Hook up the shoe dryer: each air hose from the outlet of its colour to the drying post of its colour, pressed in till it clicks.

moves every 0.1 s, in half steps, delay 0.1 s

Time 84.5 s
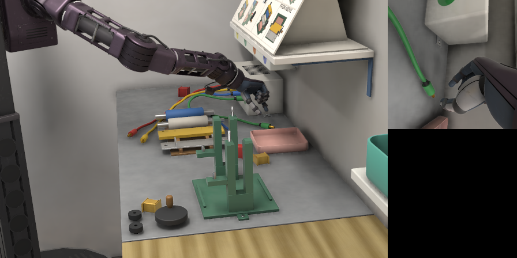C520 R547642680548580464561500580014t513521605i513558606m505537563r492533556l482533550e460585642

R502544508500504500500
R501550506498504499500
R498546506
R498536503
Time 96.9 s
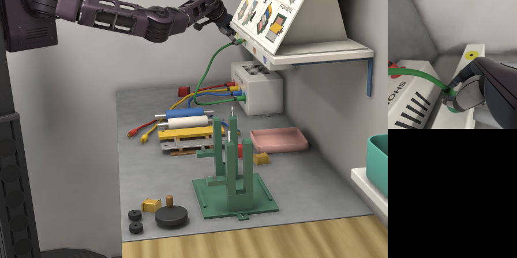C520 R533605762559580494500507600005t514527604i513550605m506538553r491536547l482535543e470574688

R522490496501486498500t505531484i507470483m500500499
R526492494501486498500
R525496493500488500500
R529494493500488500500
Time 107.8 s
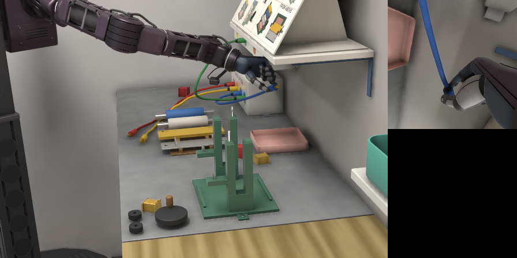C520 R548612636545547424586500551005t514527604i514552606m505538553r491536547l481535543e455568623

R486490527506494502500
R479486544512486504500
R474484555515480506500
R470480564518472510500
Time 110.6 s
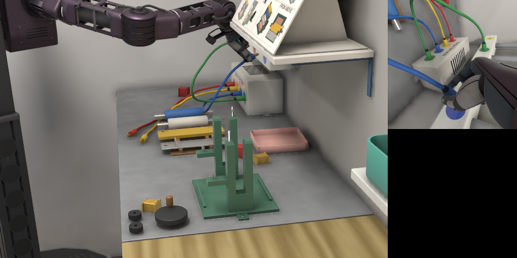C520 R537604692560580499482515597006t512526604i514551606m505538553r491536547l481535543e463566634

R503504499499510497500
R507510500501520496500
R510516500501526496500
R509514501501524496500
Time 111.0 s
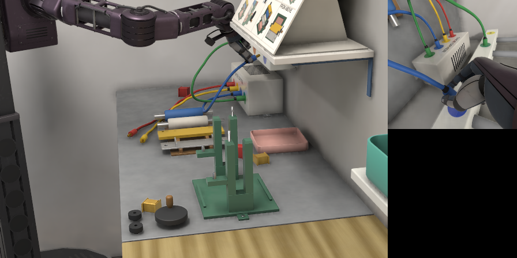C520 R539606691561579491494515599006t512526604i514551606m505538553r491536547l481535543e463567634

R506510502
R501502503501506498500
hold
hold
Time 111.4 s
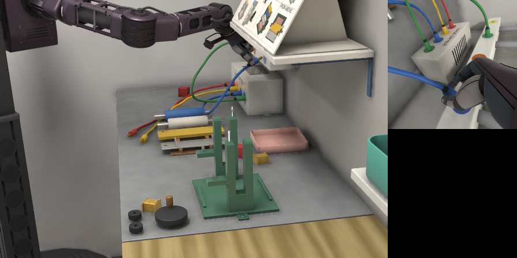C520 R540607692561578489499515599006t512526604i514551606m505538553r491536547l481535543e463567634

hold
hold
hold
R502504501
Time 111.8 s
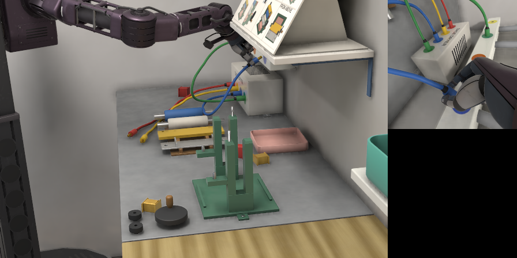C520 R540607692561578489499515599006t512526604i514551606m505538553r491536547l481535543e463567634

R506510502
R508510503
R509502504
R509496504
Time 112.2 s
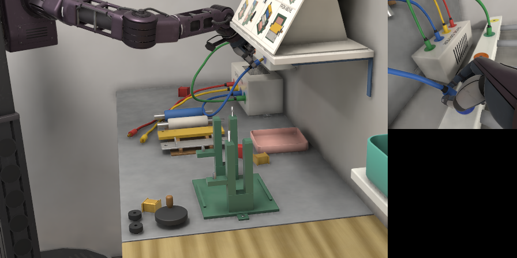C520 R542609692561578489499515599006t513526604i514551606m505538553r491536547l481535543e464568636

R508496503
R503498502
Rt504509498i501491497
Rt502506499i500493498m500500501r500500501
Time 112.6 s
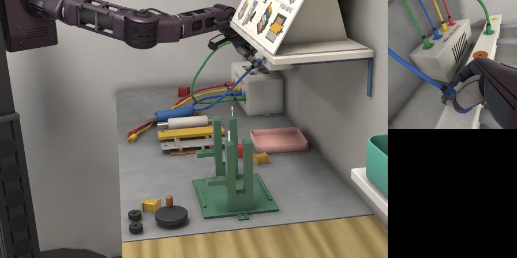C520 R543609692561578489499515599006t514526604i514552606m505538553r491536547l481535543e464568637

Rt501506499i500494499m500499502r500499502l501499501
Ri500494498m500499503l501499502
Rr500499502
Rm500500502
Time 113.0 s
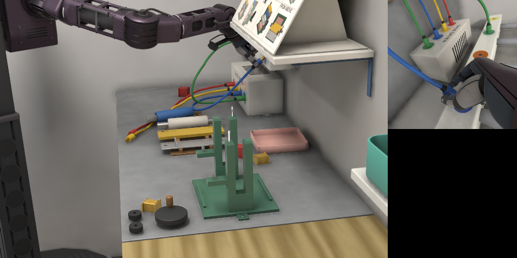C520 R543609692561578489499515599006t513527605i513552606m505537556r492535549l482534545e464568637

Ri501492498l500500501
R499498502
R499500504
R501500506
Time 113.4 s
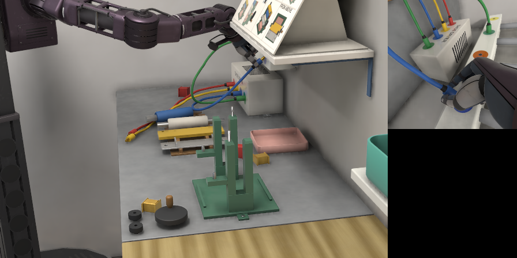C520 R543609692561578489499515599006t513526605i513552606m506537557r492535550l482534546e464569637

R501498503t502507498
R499492502
R496488502
R493484503
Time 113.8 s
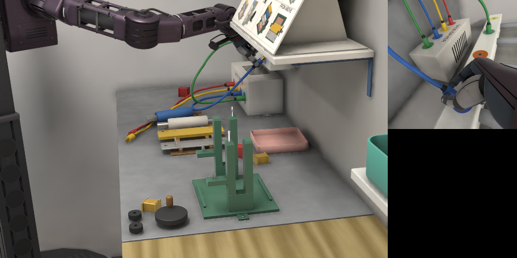C520 R544608692561579489499515599005t514527605i513552606m506537557r492535550l482534546e465568638

R494484501t501507498i501491498m500500499
R496482502t501509498i501490497r500500499l500500499
R499482502t501510497i501489496m500500498r500501498
R502482501t501511497i502487496l500501498
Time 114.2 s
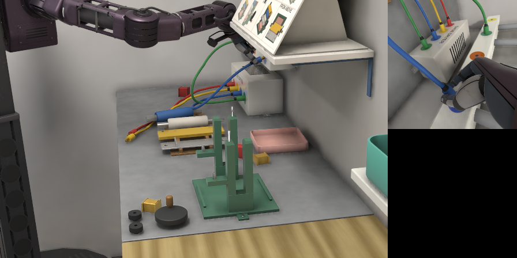C520 R543606693561579489499515599005t514527605i513552606m506537555r492535549l482534545e464568637

R504484501t501512496i502487496m500500498r500501498
R509488501t501513496i502486496m500501498
R509492501t500513496i501486495
R509494501t500512496l500500499
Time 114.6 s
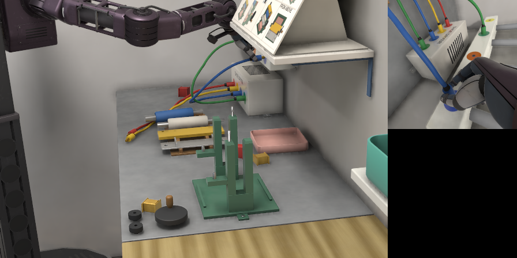C520 R543604693560579489498515599005t515527604i513552606m506538553r492536547l481535543e465567638

hold
hold
hold
hold
R506498499500500500500t499516495i503483494
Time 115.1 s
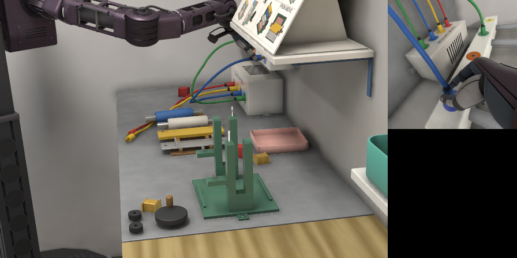C520 R543604693560579489498515599005t515527604i513552606m506538553r492536547l481535543e465567638

R507498497500496500500t500526489i505473488m500499501l501500501
R511498498500494500500t502532484i507467482
R514496497500492500500i506467481l501500500
R516496499500490500500m500501499
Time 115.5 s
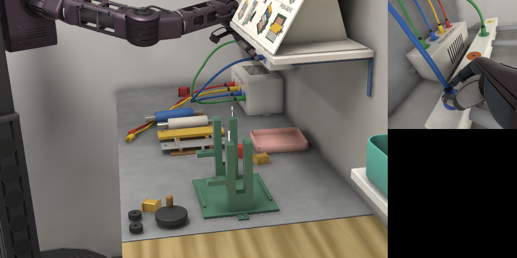C520 R544604693560580491494515599003t514529604i514551606m506537554r492536547l482535543e466567639

R519492496500488500500
R524492497500488500500i506467481
R528494498500488500500
R531494497501490498500
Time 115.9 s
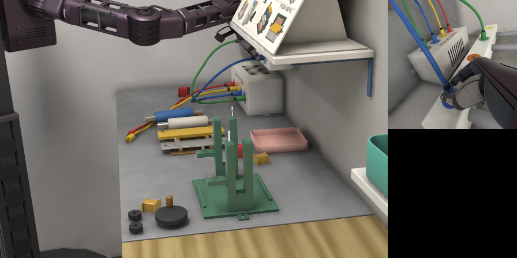C520 R546604693559581496485516598003t517530604i514552606m506538553r492536547l482535543e467568643

R531496497501492498500
hold
hold
hold
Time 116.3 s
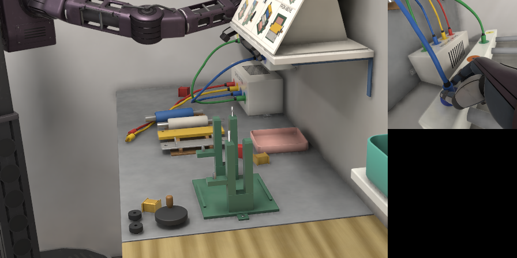C520 R547604693558581499480515597002t519531603i514553606m506538553r492536547l482535543e469567646

R521494498
R516496499501508496500
R506498499500518493500
R497500501501526491500
R490502500503528492500
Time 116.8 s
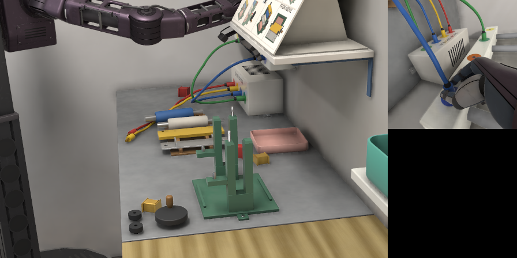C520 R546604692560580494489516598002t517531603i514553606m506538553r492536547l482535543e467568642

R487502501502522494500
hold
R494498501500506500500t505529484
R494496501500502500500
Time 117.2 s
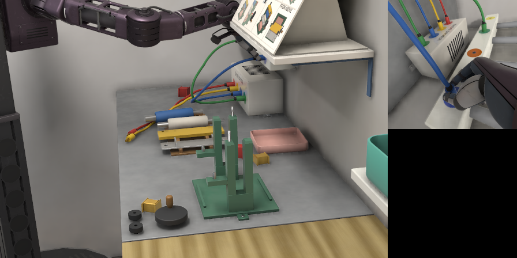C520 R545604692561579489499515599002t512531603i513553606m506538553r492536547l482535543e466567639

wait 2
Rt506523490i505472488
Rt502508497i501490497
Rt500499500i500501500
Rt500497500i500503500
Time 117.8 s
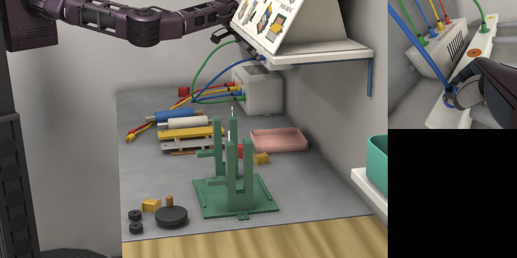C520 R545604693561579488499515599005t512529604i513555606m506538553r492536547l482535543e465567639

Rt500496500i500504500
Rt500490500i500507499m500498503r500500501l500500502
Rt500492501i500505499m500498506r500498505l500499503
Ri500502499m500499507r500499504l500498505
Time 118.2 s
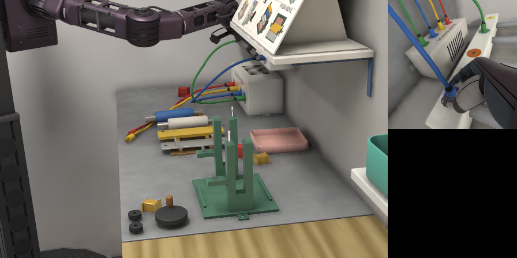C520 R545604692561579488499515599015t512521604i513561606m506536556r492535549l482535545e465567639

Ri500499500m500500505l500499503
Ri500498500m500500504r500500502l500500502
R496498502l500500501
R495496504r500500502l500500501
R492494504r500500502l500500501
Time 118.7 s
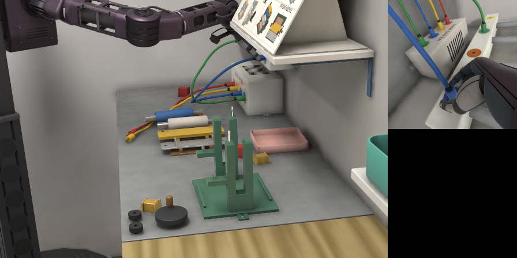C520 R545604693561579488499515599016t512519605i513560605m506536562r492535553l482533548e465567639

R483488503
R472482502l501500501
R452474499r500499501
R434470501500498500500
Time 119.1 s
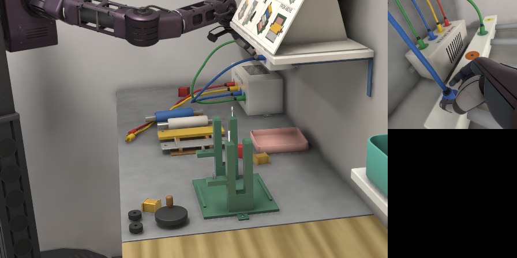C520 R541602693561579488499515599016t512519605i513560605m506536562r492535555l482533549e464566635

R413482506497498498500
R398502514493498495500
R393524518495498494500
R393536518499498494500
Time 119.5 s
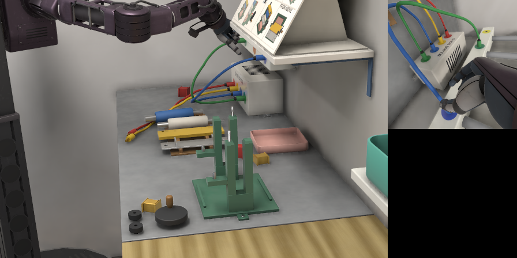C520 R522600695563576487499518598016t512519605i513560605m506536562r492534555l482533549e458562625

R397550516502498497500
R401556517504496498500
R405562514506496499500
R405564514507494500500
